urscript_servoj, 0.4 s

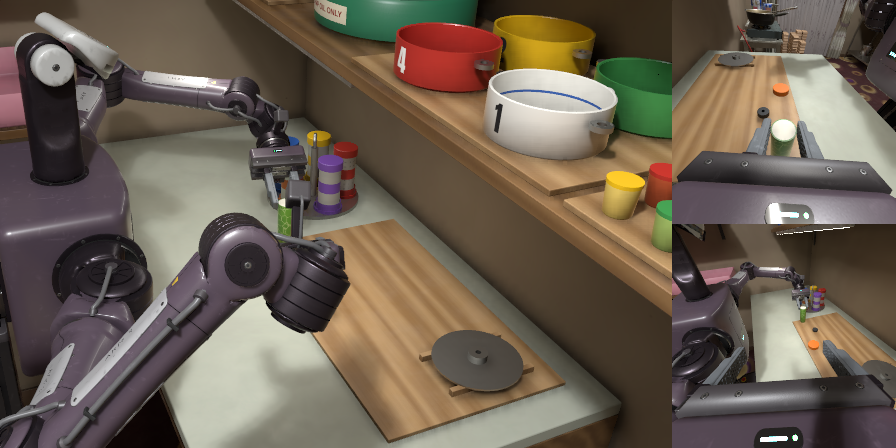R joints 88 118 -41 116 -78 87 -123, 254 -321 327, 21 91 -36, 98 -22 0, 110. L joints 113 65 -115 97 -37 65 -127, 481 160 112, -16 -89 -42, -98 18 0, 36. Torso joints 528. Base. Camera -54 -1059 827, 41 77 -50, 90 -44 5
servoj([1.5310, 2.0678, -0.7075, 2.0178, -1.3561, 1.5220, -2.1474]) # right
rq_move(0) # right
servoj([1.9671, 1.1394, -2.0077, 1.6982, -0.6533, 1.1317, -2.2146]) # left
rq_move(171) # left
set_torso([0.528])
set_base([0.000, 0.000, 0.0000])

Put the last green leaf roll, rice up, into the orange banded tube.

servoj([1.9633, 1.1494, -1.9871, 1.7016, -0.6454, 1.1117, -2.1807]) # left
rq_move(174) # left
set_base([0.000, 0.000, 0.0002])
